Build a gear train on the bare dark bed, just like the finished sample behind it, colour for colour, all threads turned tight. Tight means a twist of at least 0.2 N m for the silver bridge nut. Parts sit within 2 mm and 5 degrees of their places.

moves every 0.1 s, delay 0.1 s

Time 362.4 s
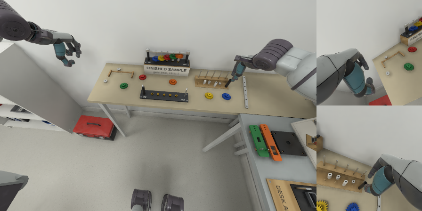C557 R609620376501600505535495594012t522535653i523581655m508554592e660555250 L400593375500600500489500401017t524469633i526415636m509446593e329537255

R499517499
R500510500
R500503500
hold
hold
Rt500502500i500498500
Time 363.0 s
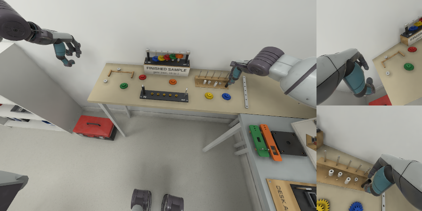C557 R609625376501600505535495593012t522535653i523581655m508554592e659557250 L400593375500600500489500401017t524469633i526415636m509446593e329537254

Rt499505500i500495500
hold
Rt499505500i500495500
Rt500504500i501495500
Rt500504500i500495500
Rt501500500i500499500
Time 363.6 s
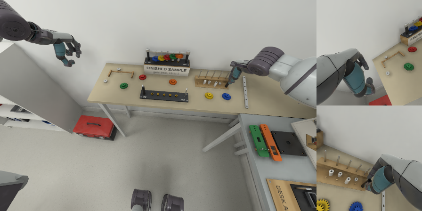C557 R609625376501600505535495593003t521541654i524574655m508554592e659557250 L400593375500600500489500401017t524469633i526415636m509446593e329537254

Rt501504499i501496499
Rt501507498i501493498m501500496
Ri501493498
R500499500t500508498i501492498
R500494500i501493498m500500496
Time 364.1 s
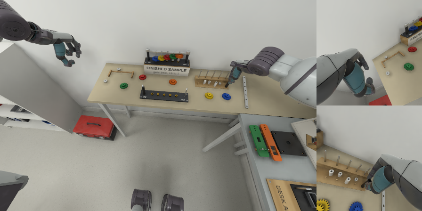C557 R609625376501600505535495593001t521542653i524573655m509554589e659557250 L400593375500600500489500401017t524469633i526415636m509446593e329537254

R499487500t501508498m500500496e501492501
R494479499m500500496
R487473496500499499500m500500496
R473473492500497499500
R460477488500495500500t502507498i501494498m500500496
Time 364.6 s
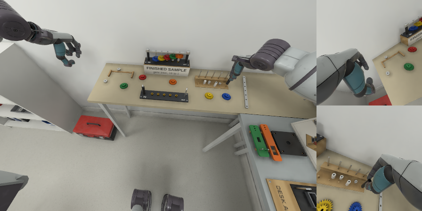C557 R603615374502600505534494594001t520542653i524573655m509554583e660553250 L400593375500600500489500401017t524469633i526415636m509446593e329537255

R452484486499495501500t502506499i501495499m500501497e495497513
R451488485499495500500t502507498i501494498e494498515
R450490485499494500500i501493498e492500518
R449491485500494500500e491502519
R449491485500495500500m500500499e490501521
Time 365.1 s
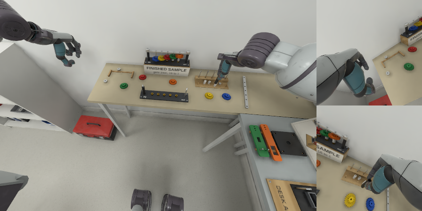C557 R578608366502600505524494597002t521542653i524573655m509555580e657553258 L400593374500600500489500401017t524469633i526415636m509446593e329537254

R449490485499495500500i501494498
R450490485499494501500t502507498
R450491485499494501500m500500501
R452491485500495500500t502504499i500496499m500500502e483502527
R454491486500495500500m500500503e481499528
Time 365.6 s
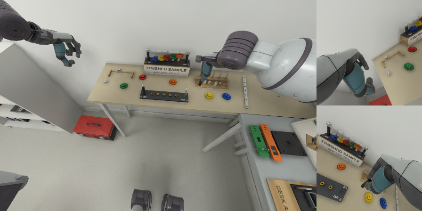C557 R552603358501600505515495599002t521542653i524573655m509555580e649555271 L400593374500600500489500401017t524469633i526415636m509446593e329537254

R461492489500496500500i500496499m500499504
R470495491499496500500
R484498495t501505499i501495499
R494499498
hold
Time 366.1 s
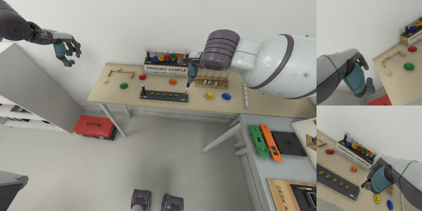C557 R540601354501600505510495599001t522542653i524574655m509554584e643555279 L400593375500600500489500401017t524469633i526415636m509446593e329537254

Rm500501499
hold
R501504500500500501500
R501508500
R501510500
R501509500
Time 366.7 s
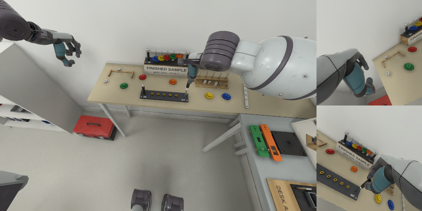C557 R540603354500600505510495599002t522542653i524574655m509555583e644557278 L400593375500600500489500401017t524469633i526415636m509446593e329537254

R500506500
R500502500
hold
hold
R500510500
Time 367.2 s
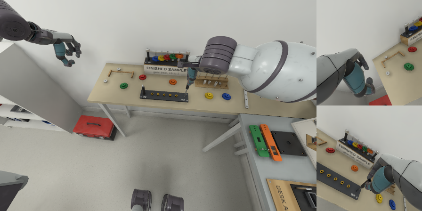C557 R540605355500600505510495599002t522542653i524574655m509555583e644558278 L400593375500600500489500401017t524469633i526415636m509446593e329537254

R500521500e500507498
R500529500e500511497
R500528500e500512496
R500528499e499514496
R500527500501500500500e499513496
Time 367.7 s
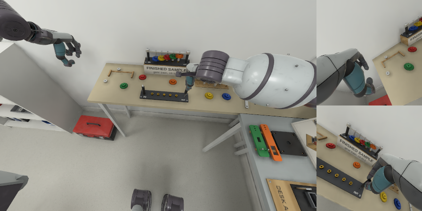C557 R540617355500600505510495599002t522542653i524573655m509555583e643563276 L400593375500600500489500401017t524469633i526415636m509446593e329537254

R500524500e499511497
R500517500
R500508500
hold
Rt501507498i500494498m500500499
